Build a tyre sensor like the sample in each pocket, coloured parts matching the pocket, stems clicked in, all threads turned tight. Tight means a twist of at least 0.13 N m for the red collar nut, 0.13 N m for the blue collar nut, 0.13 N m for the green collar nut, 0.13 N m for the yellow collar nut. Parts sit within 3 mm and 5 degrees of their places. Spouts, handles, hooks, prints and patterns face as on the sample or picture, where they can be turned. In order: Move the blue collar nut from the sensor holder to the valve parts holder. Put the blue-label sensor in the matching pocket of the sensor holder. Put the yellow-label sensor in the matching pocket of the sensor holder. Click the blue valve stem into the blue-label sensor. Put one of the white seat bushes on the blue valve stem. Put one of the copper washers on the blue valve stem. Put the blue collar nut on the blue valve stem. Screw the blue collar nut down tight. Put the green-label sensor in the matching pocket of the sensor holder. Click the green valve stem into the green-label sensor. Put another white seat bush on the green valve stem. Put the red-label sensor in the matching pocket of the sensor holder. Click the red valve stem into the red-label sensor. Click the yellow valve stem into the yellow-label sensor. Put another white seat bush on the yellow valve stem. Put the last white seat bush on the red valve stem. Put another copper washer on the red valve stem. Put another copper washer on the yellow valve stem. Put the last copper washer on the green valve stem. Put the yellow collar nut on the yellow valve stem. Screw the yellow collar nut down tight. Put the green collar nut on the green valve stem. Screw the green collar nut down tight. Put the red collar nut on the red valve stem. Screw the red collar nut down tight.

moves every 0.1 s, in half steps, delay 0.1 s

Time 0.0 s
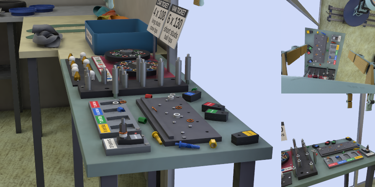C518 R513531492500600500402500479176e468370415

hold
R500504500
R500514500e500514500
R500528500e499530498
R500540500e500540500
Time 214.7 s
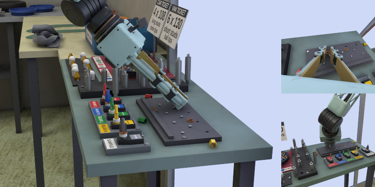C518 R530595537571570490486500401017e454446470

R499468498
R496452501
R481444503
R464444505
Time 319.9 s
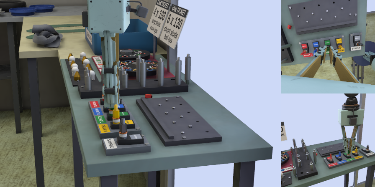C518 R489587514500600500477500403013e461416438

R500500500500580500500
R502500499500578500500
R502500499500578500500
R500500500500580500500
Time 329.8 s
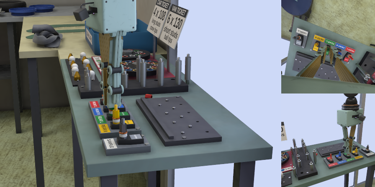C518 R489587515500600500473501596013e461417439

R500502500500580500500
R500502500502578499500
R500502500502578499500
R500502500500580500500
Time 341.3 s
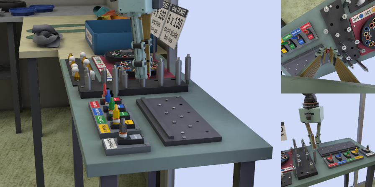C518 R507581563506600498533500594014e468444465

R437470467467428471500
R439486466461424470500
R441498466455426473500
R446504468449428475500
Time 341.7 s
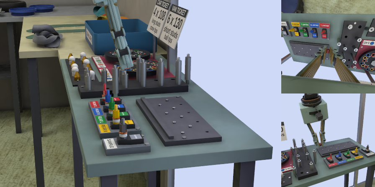C518 R493574555532594486476522595014e445438465

R451504471445430476500
R456504474440434480500
R462504477436438481500
R469504479433442484500
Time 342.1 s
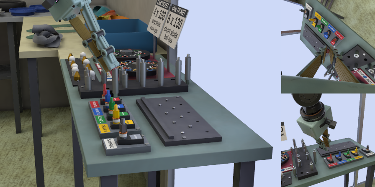C518 R482574549556579475441560554014e429445472

R474504483429444485500
R480504486426448488500
R485504489423454487500
R492504494420460490500
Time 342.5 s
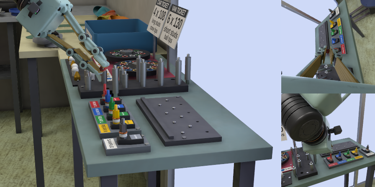C518 R477574545575557466437577490014e418457481

R495504497416464491500
R500506497413470491500
R503508500413474491500
R505516503414480492500
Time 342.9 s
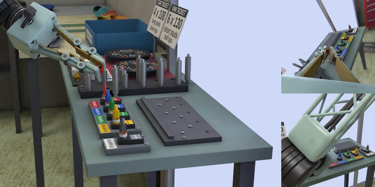C518 R476575545586531459449553432014e411476490

R508524503420484493500
R508528503434490494500
R507528502449494494500
R504522502468498496500
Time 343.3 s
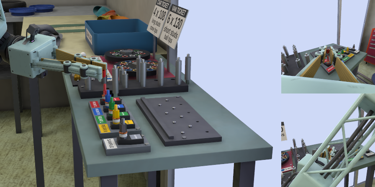C518 R478579545590508458457513411014e410491496

R503516500485498497500
hold
hold
hold
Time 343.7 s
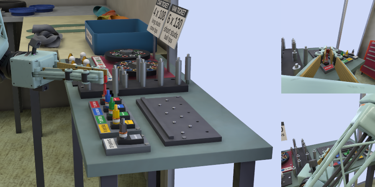C518 R478582545591499459459500409014e410498498

hold
hold
R500502500
R501502502
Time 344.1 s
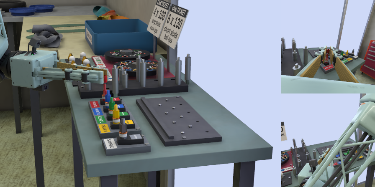C518 R478582546591500459459501409014e410498498

R503504500498500501500
R502508499
R500510500
R498510501
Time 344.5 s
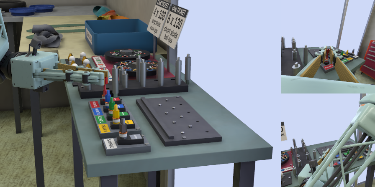C518 R478584546591500459459500409014e410499499

R500510500
R500512500
R500512500
R500512500
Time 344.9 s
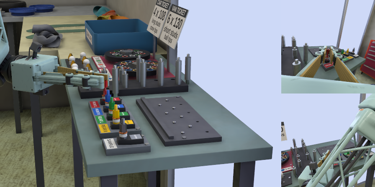C518 R478586546591500459459500409014e410501499

R502510499
R500510500
R500510500
R500512500
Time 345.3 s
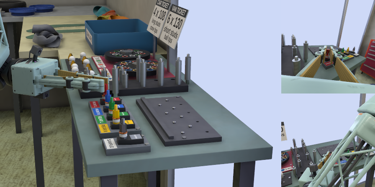C518 R478589546591500459459500409014e410503500

R500510500
R500510500
R500508500
R500506500501500502500
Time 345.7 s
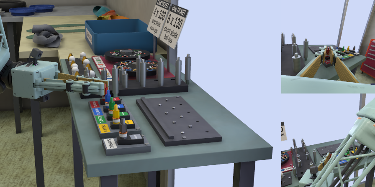C518 R478590546591500459459500409014e410504500

hold
R500500500
R500500500500500500500
hold
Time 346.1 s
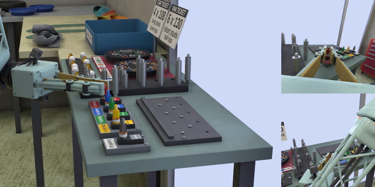C518 R478590546591500459459500409014e410504500

hold
hold
hold
R500500500500500500512
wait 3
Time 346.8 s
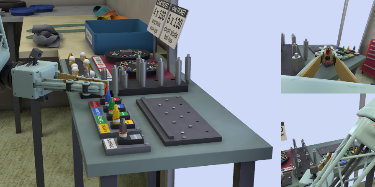C518 R478590546591500459459500409014e410504500

hold
hold
R500498500501500502500
R500492500501500504500
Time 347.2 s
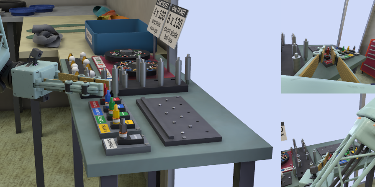C518 R478590546591500459459500409026e410504500

R500480500502500511500
R499472498503500521500
R499468498505500536500
R500472500505498549500
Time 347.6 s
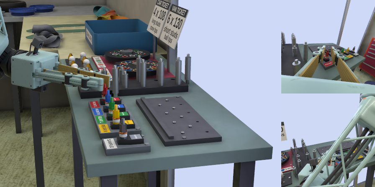C518 R478585546590514459460495409026e410490496

R502476499507496554496
R503484500509494559500
R504488499510494563500
R504488499511492565500
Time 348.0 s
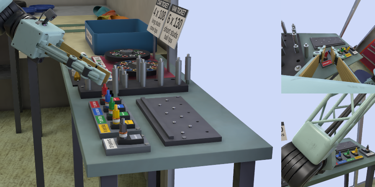C518 R479581545578551465469484406022e418463484

R506490498513490563500
R506490498514488565500
R507494496517486565500
R509498495518484564500
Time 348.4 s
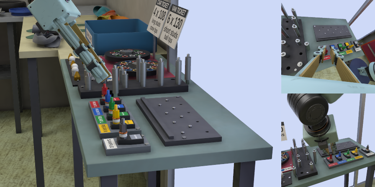C518 R480579545555580475484481403022e428445472

R510506496518484561500
R510516496520484560500
R510524496520484554500
R509528498517488544500
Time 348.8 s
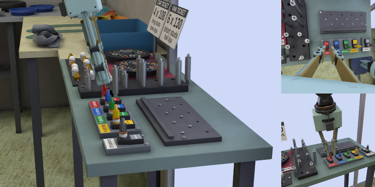C518 R482582544515599494505493400022e450429456

R504528499513492531500
R504522499507496518500
R503510497505498509500
R500508500
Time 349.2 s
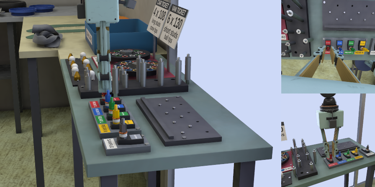C518 R483586544501600500509500400022e456429454

R500502497498500501487
R500502500
R500500500500500500500
hold
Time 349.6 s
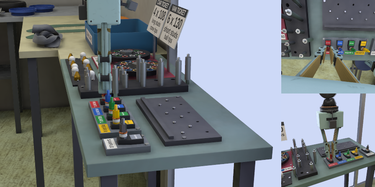C518 R483587544500600500510500400013e457429454

hold
hold
R500500500500534500500
R500500500500568500500
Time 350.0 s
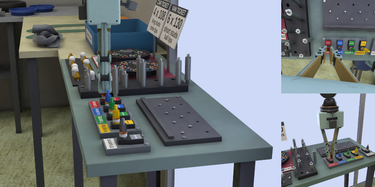C518 R483587544500600500499500400012e457429454

R500500500500578500500
R500500500500578500500
R500500500500578500500
R500500500500578500500
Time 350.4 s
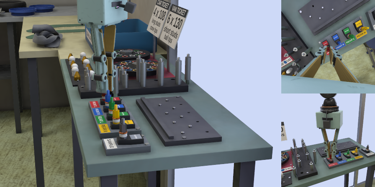C518 R483587544500600500442500419012e457429454

R500500500500578500500
R500500500500578500500
R500500500498578501500
R500500500498578501500
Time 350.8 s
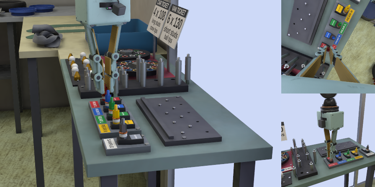C518 R482587544500600500406500466012e457429454

R500502500500578500500
R500500500500578500500
R500500500500578500500
R500500500500578500500
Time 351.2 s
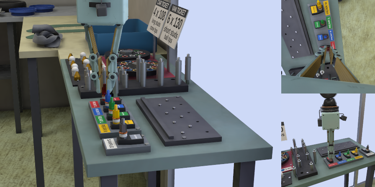C518 R482587544499600500403499526012e457429454

R500500500500578500500
R500500500500578500500
R500500500498578501500
R500500500498578501500
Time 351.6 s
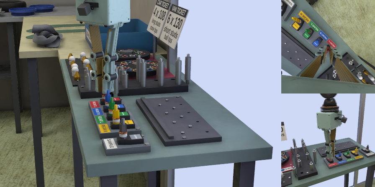C518 R482587544500600501430499571012e457429454

R503502500500578500500
R502502499500578500500
R500500500500578500500
R500500500498578501500
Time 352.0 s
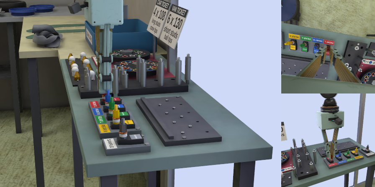C518 R483587544500600501483499599012e457429454

R500502500498578501500
R500502500498580501500
R500502500500578500500
R500502500500578500500
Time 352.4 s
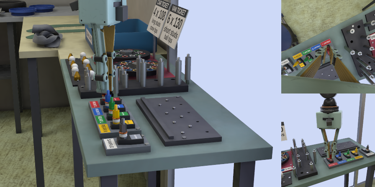C518 R483587544500600501550500587012e457429454

R500502500498578501500
R500502500498578501500
R500502500498578501500
R499502498500578500500
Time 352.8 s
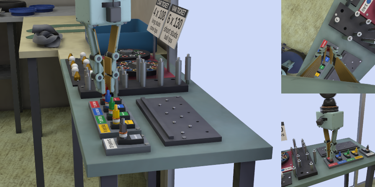C518 R483587544500600500587500550012e457429454

R499502498500578500500
R499502498501574502510
R500502500500548503500
R500502500498520501500
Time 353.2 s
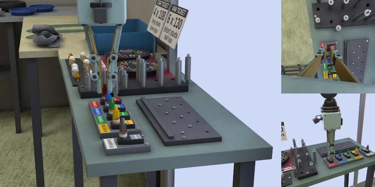C518 R483587543500600501600500493017e457429454

hold
hold
hold
hold
hold
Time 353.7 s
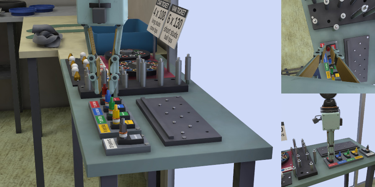C518 R483587544500600500600500491023e457429455

hold
R500500500500466500500
R500500500500432500500
R500500500500420500500
R500500500500420500500
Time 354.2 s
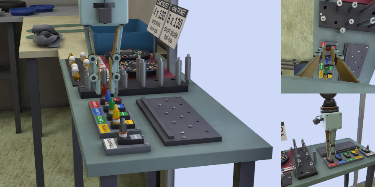C518 R483587544500600500595500532023e457429455

R500500500500420500500
R500500500500420500500
R500498500500420500500
R500498500500420500500
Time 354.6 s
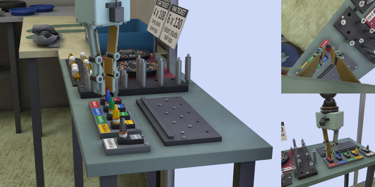C518 R483587544500600500558500581023e457429455

R500500500500422500500
R500500500500422500500
R500500500500420500500
R500500500500420500500
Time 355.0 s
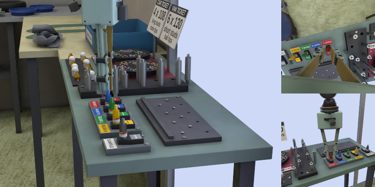C518 R483587544500600500501500600023e457429455

R500500500500420500500
R500500500500420500500
R500500500500422500500
R500500500500422500500
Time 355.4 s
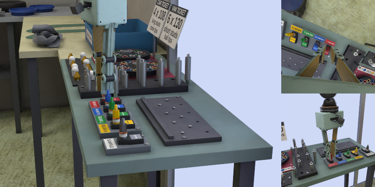C518 R483587544500600500449500586023e457429455

R500500500500420500500
R500500500500420500500
R500500500500420500500
R500500500500422500500
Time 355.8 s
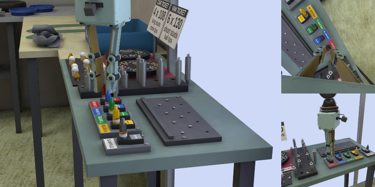C518 R483587544500600500406500533023e457429455

R500500500500422500500
R500500500500420500500
R500500500500420500500
R500500500500422500500
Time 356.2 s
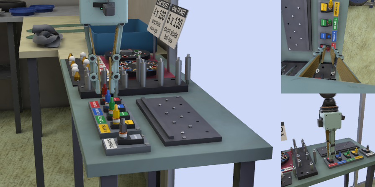C518 R483587544500600500402500480023e457429455

R500500500501422502500
R500498500501420502500
R502500499502420499500
R500500500502420499500
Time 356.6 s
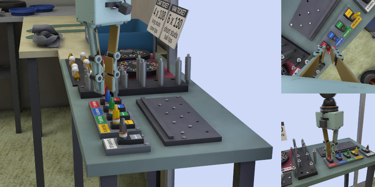C518 R483587544500600500437500422023e458429454

R500500500500420500500
R500500500500422500500
R500500500500422500500
R500498500500420500500
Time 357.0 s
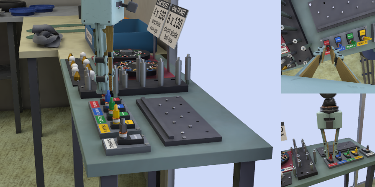C518 R483587544499600500486500401023e458429454

R500500500500420500500
R500500500500426500487
R500500500500452500500
R500500500500480500500
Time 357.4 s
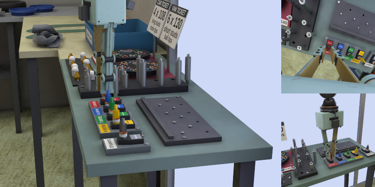C518 R483587544500600500544500410016e458429455

hold
hold
hold
hold
R500500500500534500500
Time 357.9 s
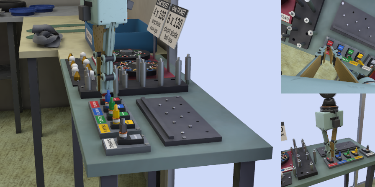C518 R483587544500600500546500411013e458429455

R500500500500568500500
R500500500500580500500
R500500500500580500500
R500500500500580500500
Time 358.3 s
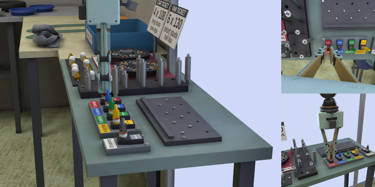C518 R483587544500600500491500400013e457429454

R500500500500578500500
R500500500500578500500
R500500500498580501500
R500500500498580501500
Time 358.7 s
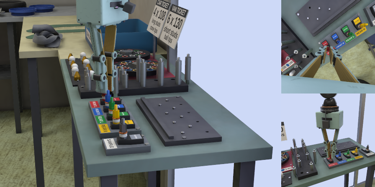C518 R482587544500600500435500424013e457429454

R500500500500580500500
R502502499500580500500
R500502500500580500500
R500500500498580501500
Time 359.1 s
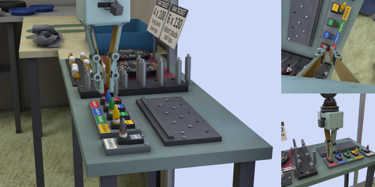C518 R483587544500600501405500469013e457429454

R500502500498578501500
R500502500500578500500
R500502500500580500500
R500502500500580500500
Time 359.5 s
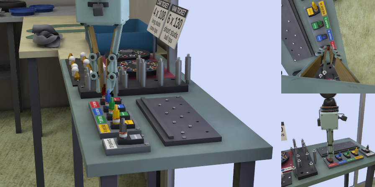C518 R483587544500600500407500537013e457429454

R500502500500580503500
R500502500500580503500
R500502500500580500500
R500502500500580500500
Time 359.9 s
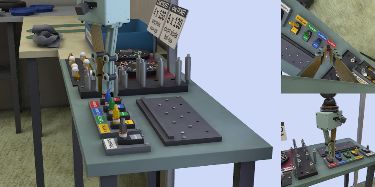C518 R483587544500600500446500584013e457429454

R500502500500578500500
R500502500500578503500
R500502500498580501500
R500502500500580500500
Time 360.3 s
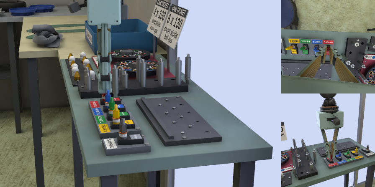C518 R483587544500600500504500600013e458429455

R500502500500580500500
R502502499500580500500
R500502500500580500500
R500502500500578500500
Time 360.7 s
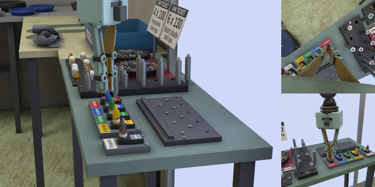C518 R483587544500600500562500579013e457429455

R500502500500578500500
R500502500501580502500
R500502500500580500500
R500502500500580500500
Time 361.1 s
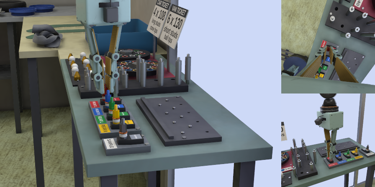C518 R483587544500600500596500529013e457429454

R500502500500574500510
R500502500500548500500
R500502500500520500500
hold
